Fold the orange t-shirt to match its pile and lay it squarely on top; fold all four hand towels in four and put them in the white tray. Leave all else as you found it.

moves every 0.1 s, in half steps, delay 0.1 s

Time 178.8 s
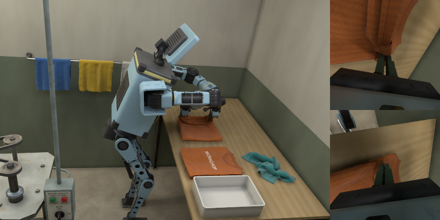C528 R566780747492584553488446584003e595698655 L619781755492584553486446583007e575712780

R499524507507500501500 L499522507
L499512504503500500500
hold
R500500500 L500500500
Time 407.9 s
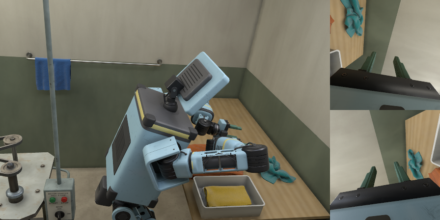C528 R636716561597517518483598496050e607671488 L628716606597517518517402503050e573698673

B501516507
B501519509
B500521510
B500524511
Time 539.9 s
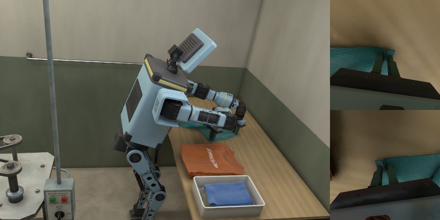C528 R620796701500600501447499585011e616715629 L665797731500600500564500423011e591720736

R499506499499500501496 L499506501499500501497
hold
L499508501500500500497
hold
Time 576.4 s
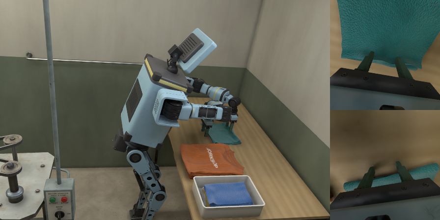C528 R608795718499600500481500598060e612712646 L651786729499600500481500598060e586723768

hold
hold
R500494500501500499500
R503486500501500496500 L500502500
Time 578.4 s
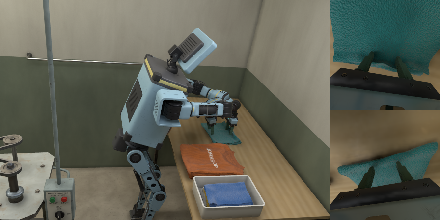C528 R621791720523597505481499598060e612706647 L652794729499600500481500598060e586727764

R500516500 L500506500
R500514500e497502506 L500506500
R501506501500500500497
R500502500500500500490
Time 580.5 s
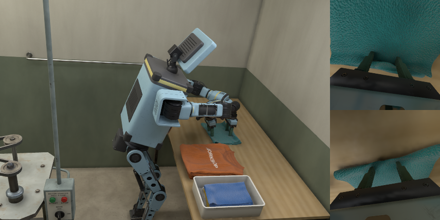C528 R621795720523597505481499598053e612708648 L652795729500600500481500598053e585727764

L500508500
R501506501500500500492 L500508500501500501492
hold
hold
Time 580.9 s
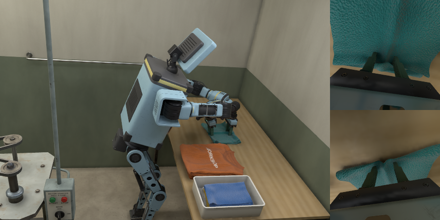C528 R621795720523597505481499598045e612708648 L652795729500600500481500598046e585727764

hold
R500506500500500500492 L501508501499500501492
hold
R501508499
L499508501
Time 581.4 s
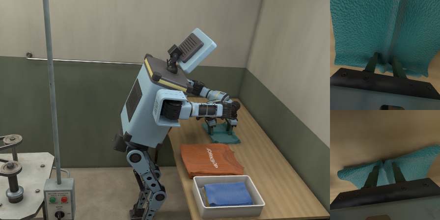C528 R621795720523597505481499598038e612708648 L652795729500600500481500598038e586727764

R500508500499500501492 L499508501500500500492
hold
hold
hold
R500506500500500500492 L500508500500500500490
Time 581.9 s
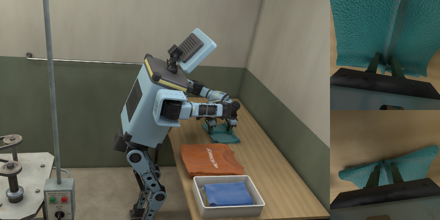C528 R621795720523597505481500598031e612708648 L652795729500600500481500598032e585727764

hold
R503508500
hold
R500508500500500500490 L501508501501500501490
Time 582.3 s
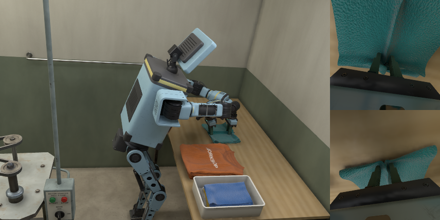C528 R621795720523597505481500598025e612708648 L652795729500600500481500598024e585727764

hold
hold
R500508500
R500508500501500501491 L499510501499500501491
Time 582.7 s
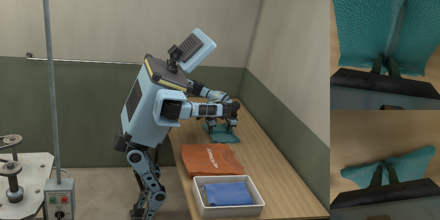C528 R621794720524597505481500598018e612708648 L652795729500600500481500598018e586727764

L500508500
L500508503500500500500
R497508500499500501500
R497508500499500501494 L500510503500500500494
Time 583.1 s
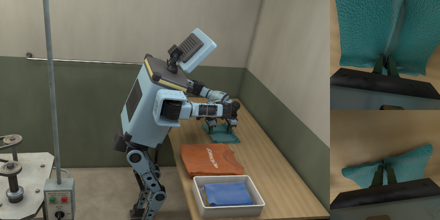C528 R621794720523597505481499598012e612708648 L652795729500600500481500598013e585727764

hold
R499510499499498501495 L500508503501500501495
R500508500499498501495 L500508503501500501495
L500510503500500500495
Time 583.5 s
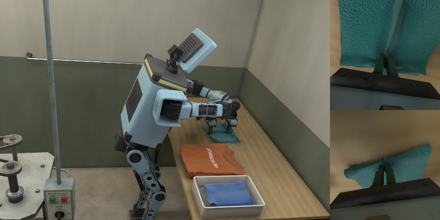C528 R621794720523597505481500598008e612708648 L652795729500600500482500598010e585727764

hold
R499510499500500500500 L500508503
hold
R499508499
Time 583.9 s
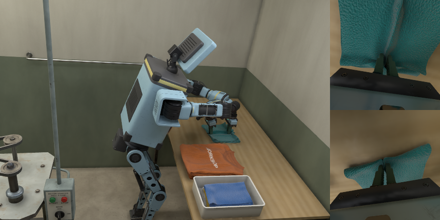C528 R621794720524597505481499598008e612708648 L652795729500600499482501598010e585727764

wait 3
R499498499 L500498503
R499486499 L500486503
R499472501 L501472501
R497458503 L503458500
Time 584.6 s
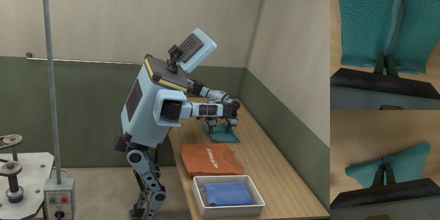C528 R621792720524597505481500598008e612706647 L652793729500600499482500598009e585726765

R497448500 L500448500
R497444500 L499444499
R497442500e504460493 L500440497
R496442499e503458494 L501438496
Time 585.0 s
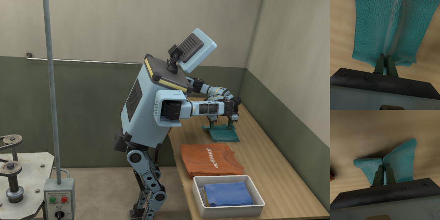C528 R621781720523597505481499598008e614699646 L652782728500600499482501598009e586722768

R496440499 L500438494
R494440497 L499438496
R491442494 L494440494
R491442492 L494440492
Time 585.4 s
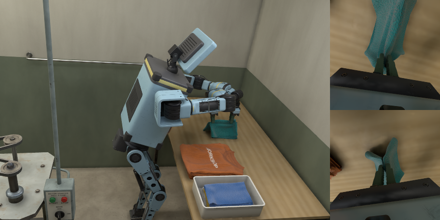C528 R620767720523597505481499598008e614691643 L651768727500600499482501598009e587716769

R488442489e500460489 L491440489501500501500e507468504
R484442488 L488440486e506466503
R483444486 L484440485
R483442483 L483438483
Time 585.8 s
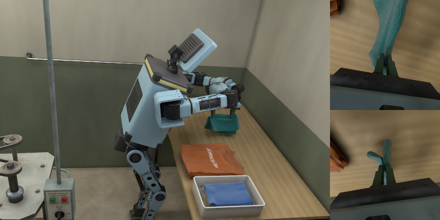C528 R617755718523597505481499598008e614682640 L649755725499600500482500598009e589710770

R480446481 L481444482
R480446481 L481446482
R480454483 L481450482e503466503
R481460485 L483458483e501458504
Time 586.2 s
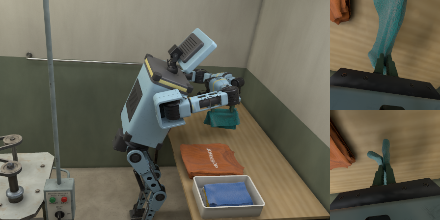C528 R612741713523597506481499598008e614676636 L644742720499600500482500598009e589704770

R486468486497500500500 L487466488e500464503
R490476490 L490474490e500472503
R494490494 L494488494
hold
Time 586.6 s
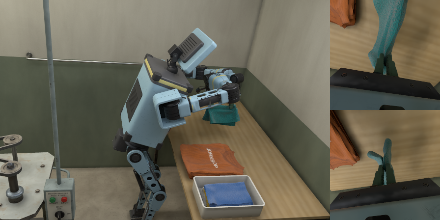C528 R610736711523597505481500598008e613673634 L642737718499600500482500598009e589698771

hold
hold
hold
hold
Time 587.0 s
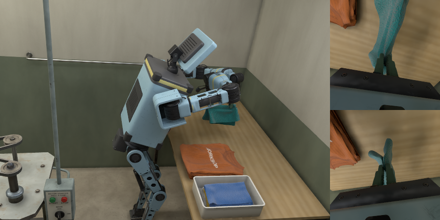C528 R610736711523597505481500598008e613672634 L642736718499600500482500598009e589698771

hold
hold
hold
hold
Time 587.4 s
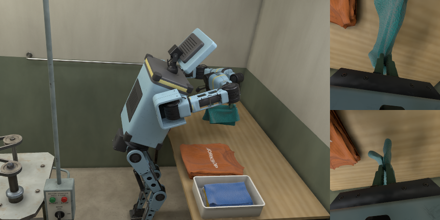C528 R610736711523597505481500598008e613672634 L642736718499600500482500598009e589698771

hold
hold
hold
hold
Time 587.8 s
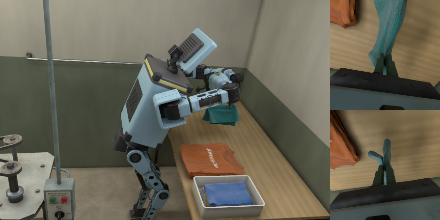C528 R610736711523597505481500598008e613672634 L642737718499600500482500598009e589698771

hold
hold
B498497500
B496493500
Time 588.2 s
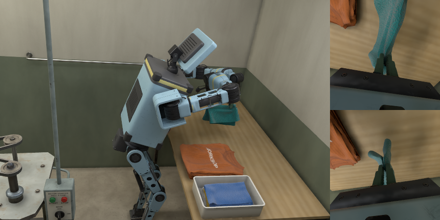C528 R610736711523597505481500598008e613672634 L642737718499600500482500598009e589698770

B493487500
B490482500
B487477501
B485473501
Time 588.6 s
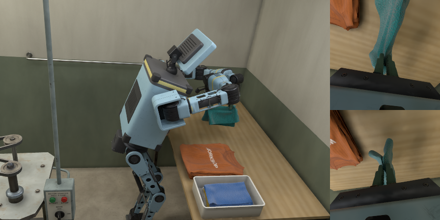C528 R608736705523597504481500598008e610672626 L640737712499600500482500598009e586698762

B484470501
B483467500
B481465500
B480464501
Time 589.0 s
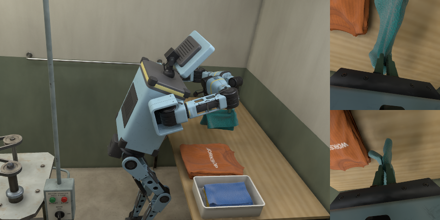C528 R603736690523597505481500598008e606672611 L635737697499600500482500598009e582698747

L499498499 B480463501
B480463501
B480464501
B481466501
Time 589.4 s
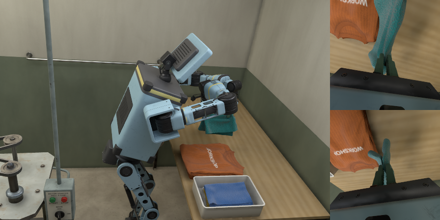C528 R598736673523597505480500598008e600672594 L629736680499600500481500598009e576698730

B483469500
B485472500
B487475501
B489479501
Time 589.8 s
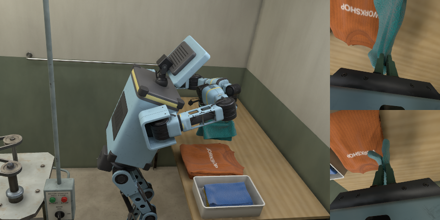C528 R593736659523597505480500598008e596672580 L625736666499600500481500598009e571698717

B491484500
B494489500
B497494500
hold
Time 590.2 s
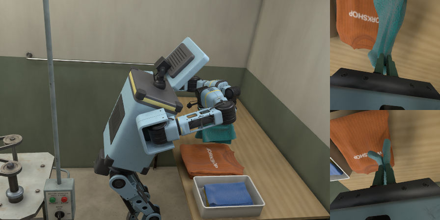C528 R591736652523597505480500598008e595672575 L623736659499600500481500598009e570698711

hold
R499500501
hold
hold
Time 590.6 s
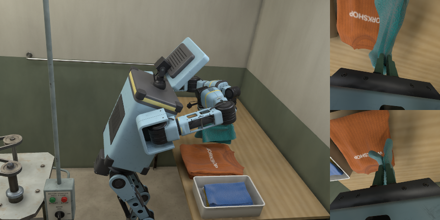C528 R591736652523597505480500598008e595672575 L623736659499600500481500598009e570698711

hold
hold
hold
R500500500
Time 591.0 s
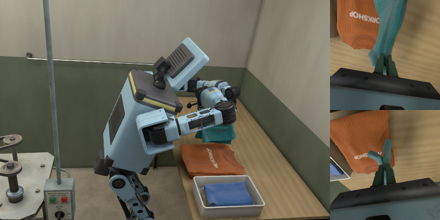C528 R591736652523597505480500598008e594672575 L623736659499600500481500598009e570698711

hold
L500500500
hold
hold
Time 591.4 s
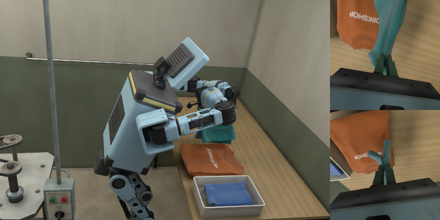C528 R591736652523597505480500598008e594672575 L623736659499600500481500598009e570698711

B500498500
B500494500
B500489500
B500484500
